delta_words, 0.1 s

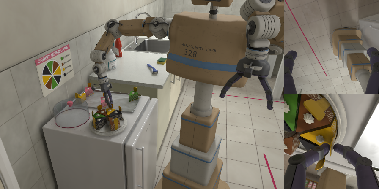R -201 735 1223, 22 95 -20, 10 18 98, 5, tips 0 -11 146, 0 11 146. L 338 381 660, 0 100 0, -85 0 52, 126, tips 0 75 146, 0 -74 147. Base. Camera 824, 0 48 88, 100 1 0

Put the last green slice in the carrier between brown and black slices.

R up 12 open 9t500495500i500504500 L right 0 tipaway 0 B500500500
